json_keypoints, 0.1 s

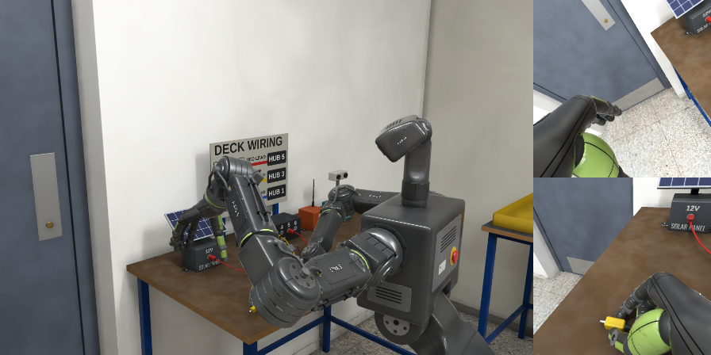R 416 125 13, 6 64 -77, 100 -10 0, 3, tips 16 34 123, 16 60 124, 7 45 64, -10 41 58, -22 41 52. L 361 391 282, -1 0 -100, -100 0 1, 96, tips 15 12 123, 21 -106 124, 4 -106 125, -13 -107 122, -28 -104 102. Base. Camera -366 1135 692, 58 -78 -23, -80 -60 0
{"right": {"points": [408.1, 48.0, 105.0, 404.1, 125.7, 12.9, 427.1, 123.5, 12.9], "thumb": [16.4, 34.0, 123.2], "index": [15.8, 59.6, 124.3], "middle": [6.7, 44.6, 63.8], "ring": [-9.7, 41.0, 57.7], "little": [-21.6, 40.8, 52.2]}, "left": {"points": [361.4, 390.5, 401.7, 302.5, 390.7, 282.2, 418.5, 390.7, 281.3], "thumb": [15.0, 12.0, 123.1], "index": [21.1, -105.7, 124.2], "middle": [4.0, -106.2, 125.3], "ring": [-12.6, -106.9, 121.5], "little": [-28.1, -104.4, 102.2]}, "base": [0.0, 0.0, 0.000]}

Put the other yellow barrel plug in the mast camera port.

{"right": {"points": [408.1, 48.7, 122.5, 405.6, 126.1, 30.3, 425.6, 124.2, 30.3], "thumb": [16.0, 39.8, 121.7], "index": [16.4, 53.7, 122.9], "ring": [-10.2, 42.0, 56.7], "little": [-21.5, 41.7, 51.2]}, "left": {"points": [361.8, 390.5, 401.6, 302.9, 390.7, 282.1, 418.9, 390.7, 281.2]}, "base": [0.1, 0.0, 0.000]}
